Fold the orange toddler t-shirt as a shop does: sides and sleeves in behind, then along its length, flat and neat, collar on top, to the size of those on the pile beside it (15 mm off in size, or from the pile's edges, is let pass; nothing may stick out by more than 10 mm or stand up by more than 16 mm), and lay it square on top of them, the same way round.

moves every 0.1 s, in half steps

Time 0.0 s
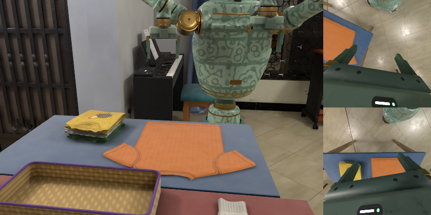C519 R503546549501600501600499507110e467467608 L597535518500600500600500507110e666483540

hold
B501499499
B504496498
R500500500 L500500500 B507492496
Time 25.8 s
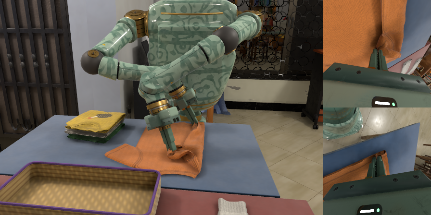C519 R534605510549587493586450487002e436543510 L508604448530589466569455444003e552521486

hold
hold
hold
hold
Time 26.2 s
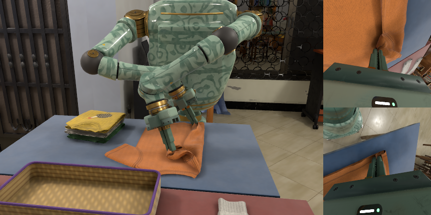C519 R534605510549587493586450487002e436543510 L508604448530589466569455444003e552522487

R499496501500500503510 L499498501501500501510
R496494501501500507516 L497496503503498503515
R496494501502500509500 L496496504503498503500
R494494503502500509500 L493496504501500504500
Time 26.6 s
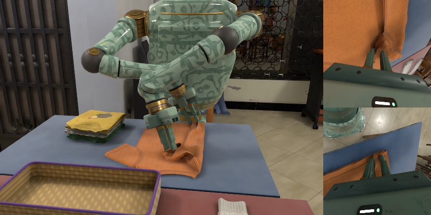C519 R533604510545589493588455487018e437541508 L507604449529590467571457444018e552521486

R489496502502500511500 L487496507501498510500e512504492
R484496504502500514500 L483496508501496513500
R484498504502500514500 L483498508499496514500
R484498504502500514503 L481498509498496515503
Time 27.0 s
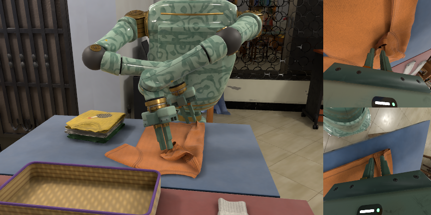C519 R530604510536593495592463486019e439538506 L503603450521592468576464446018e554522485

R481498503502500514500 L480496510498496515500
R479496503502500514500 L477494510498494515500
R476496506502500514500 L477496510498492513500
R477498505501500513500 L478496512498492513500
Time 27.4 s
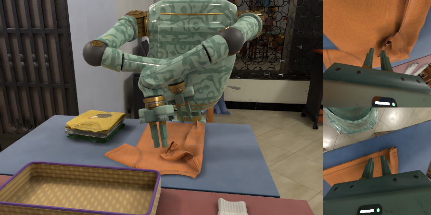C519 R525603511526596496595473485021e441534503 L499602452513594467581471450021e556522484

Re500506503 L486498508
R496500501501500504500e494526511 L494498503500498503500
R496496501e495524513 L500494503501498501500
R487478501501500507500e497490497 L504480507504492504500
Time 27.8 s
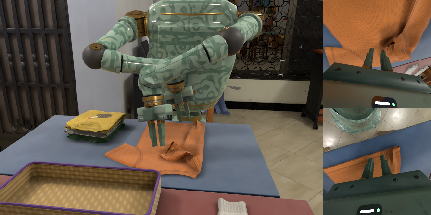C519 R523602511523597497596476485021e440537505 L497601453511594468584474452021e556522484

R482466501501500510503e500466489 L507464510505486509503
R487476501 L508458512509484510500
R496492501500500503500 L507460510509486510500
L504478507505492506500
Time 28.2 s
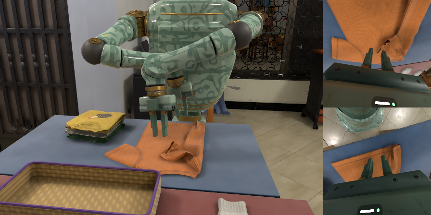C519 R521598511519598497597481485024e440532503 L499593455507596474590482460024e561517481

L503492503501496501500
hold
L500498500
hold
hold
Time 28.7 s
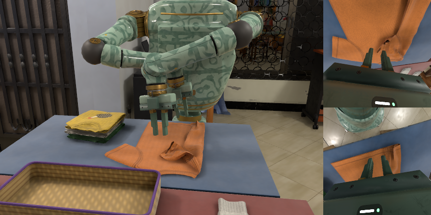C519 R521598511519598497597481485024e440532503 L499593455508596474590482460024e562516481

L500502500500502500500
L503508492504508504500
L508514482511514509503
L510514475514518512500
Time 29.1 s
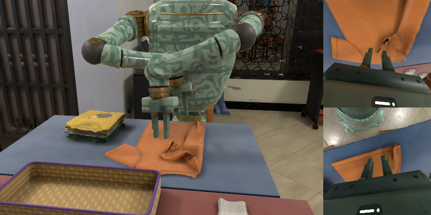C519 R521598511519598497597481485024e440532503 L500595453502598479588488453027e564518480

L510516475514518512500
L510516475512518510500
R499498501 L509516478512518510500
L508518485
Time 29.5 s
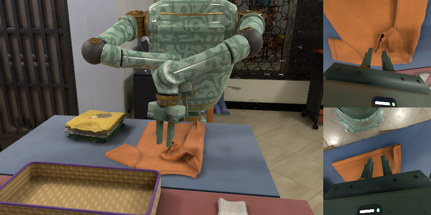C519 R521598511519598497597481485024e440532503 L502599447493599488582499442027e570522479

L503520494
L500522500500500500500
L500522500
L500524500
